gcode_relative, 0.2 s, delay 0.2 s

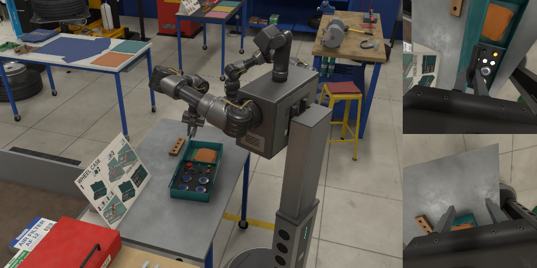R 519 -309 1016, -1 0 -100, -92 -39 0, 70. L 471 93 1111, 16 6 -98, -86 -48 -17, 17. Base. Camera -663 1276 2168, 56 -62 -54, -75 -66 -2

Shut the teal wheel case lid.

T2 G91 G1 X-10.9 Y-6.8 Z-7.5 A0.6 B-1.1 C0.0 S20.0
